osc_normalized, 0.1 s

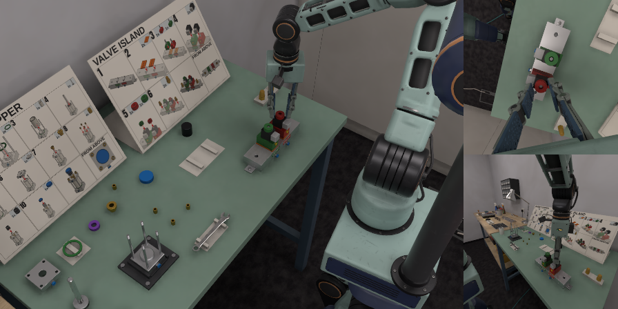R 370 -223 121, 0 0 -100, 90 44 0, 32. Base. Camera 8 765 1115, 31 -59 -75, -89 -46 0

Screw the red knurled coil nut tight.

[0.000, -0.001, -0.003, -0.001, -0.001, 0.112, 0.73, 0.000, 0.000, 0.000]
